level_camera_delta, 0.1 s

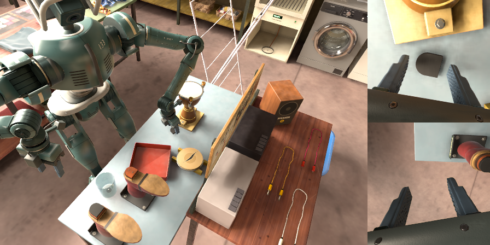R -388 709 404, -2 100 -7, 97 1 -24, 55. L -9 1018 853, 18 97 14, 61 0 -79, 59. Base. Camera 1697, 3 75 66, 100 -4 0

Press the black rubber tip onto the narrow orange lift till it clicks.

R500500500 L500500500500500500500 B500500500
